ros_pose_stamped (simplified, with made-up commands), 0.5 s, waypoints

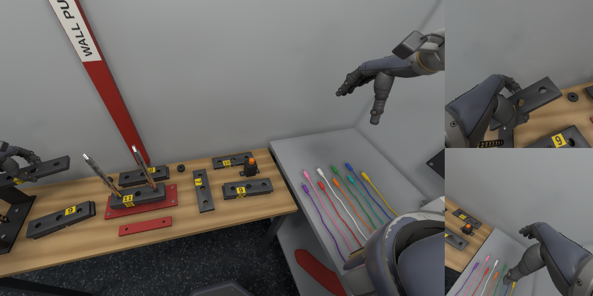R 418 -418 1148, 0 0 -100, 100 0 0, 96, tips 15 -12 123, 21 106 124, 4 106 125, -13 107 122, -28 104 102. L 572 483 931, 6 -16 -99, -97 -23 -3, 48, tips 16 -16 124, 23 -79 125, 6 -79 125, -10 -43 56, -22 -42 51. Base. Head -12 48. Camera 112 -16 1416, 65 -15 -74, -22 -98 0
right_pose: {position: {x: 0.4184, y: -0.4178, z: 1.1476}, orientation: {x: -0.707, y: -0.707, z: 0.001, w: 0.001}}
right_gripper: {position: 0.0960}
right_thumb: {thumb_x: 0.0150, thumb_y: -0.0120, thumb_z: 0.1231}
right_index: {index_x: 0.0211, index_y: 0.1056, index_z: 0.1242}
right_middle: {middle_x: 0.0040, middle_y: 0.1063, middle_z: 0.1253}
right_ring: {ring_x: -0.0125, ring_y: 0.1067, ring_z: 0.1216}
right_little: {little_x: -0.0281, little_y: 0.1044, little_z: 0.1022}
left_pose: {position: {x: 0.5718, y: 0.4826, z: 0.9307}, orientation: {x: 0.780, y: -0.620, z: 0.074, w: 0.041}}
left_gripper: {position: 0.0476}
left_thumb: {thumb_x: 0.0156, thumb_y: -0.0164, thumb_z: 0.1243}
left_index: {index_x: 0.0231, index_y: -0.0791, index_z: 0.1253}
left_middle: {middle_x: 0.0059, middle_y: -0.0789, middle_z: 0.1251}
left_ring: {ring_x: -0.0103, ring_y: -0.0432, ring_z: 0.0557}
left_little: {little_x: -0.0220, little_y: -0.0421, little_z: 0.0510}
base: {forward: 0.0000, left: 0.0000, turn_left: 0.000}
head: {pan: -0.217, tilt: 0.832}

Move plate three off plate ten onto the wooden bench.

right_pose: {position: {x: 0.4178, y: -0.4184, z: 1.1475}, orientation: {x: -0.707, y: -0.707, z: 0.000, w: 0.002}}
right_thumb: {thumb_x: 0.0149, thumb_y: -0.0120, thumb_z: 0.1231}
left_pose: {position: {x: 0.5720, y: 0.4824, z: 0.8180}, orientation: {x: 0.790, y: -0.608, z: 0.071, w: 0.039}}
left_gripper: {position: 0.0326}
left_thumb: {thumb_x: 0.0194, thumb_y: -0.0536, thumb_z: 0.1123}
left_index: {index_x: 0.0215, index_y: -0.0571, index_z: 0.1204}
left_middle: {middle_x: 0.0053, middle_y: -0.0592, middle_z: 0.1191}
left_ring: {ring_x: -0.0106, ring_y: -0.0425, ring_z: 0.0558}
left_little: {little_x: -0.0214, little_y: -0.0412, little_z: 0.0507}
base: {forward: 0.0001, left: -0.0001, turn_left: 0.000}
